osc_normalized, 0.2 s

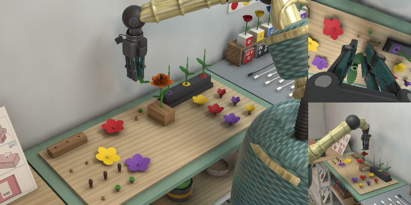R 784 -91 228, 0 1 -100, -5 -100 -1, 20. Base. Camera -335 905 1126, 59 -58 -57, -70 -72 0

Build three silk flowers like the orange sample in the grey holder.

[0.033, -0.289, 0.082, 0.000, 0.000, 0.000, 0.74, 0.000, 0.000, 0.000]
